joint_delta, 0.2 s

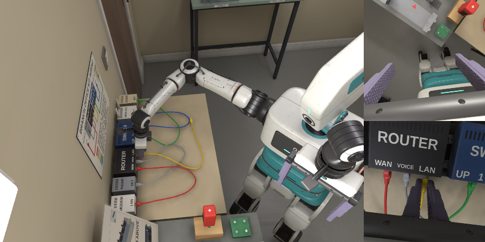R joints -49 99 41 90 90 -76 49, 428 -561 949, 10 -9 -99, -67 -74 0, 12. L joints 163 7 -130 63 -19 111 -139, 361 91 1378, 0 0 -100, 0 -100 0, 128. Torso joints 394. Base. Camera 764 77 2075, -42 -44 -79, -69 73 -4

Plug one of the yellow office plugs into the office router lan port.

R493510499485507510493488 L498498500496500501499500 B500500500
